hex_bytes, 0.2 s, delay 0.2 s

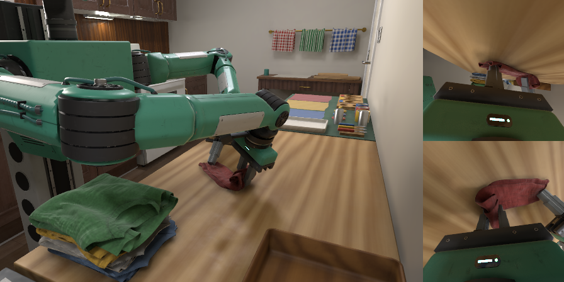R 81 333 693, -21 93 30, -53 -36 76, 19. L 0 333 815, -33 64 -70, 91 0 -42, 0. Base. Camera 352, 0 32 95, 100 1 0

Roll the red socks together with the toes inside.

7FF8247F59207FD801D31800800800800800800FF5800800800
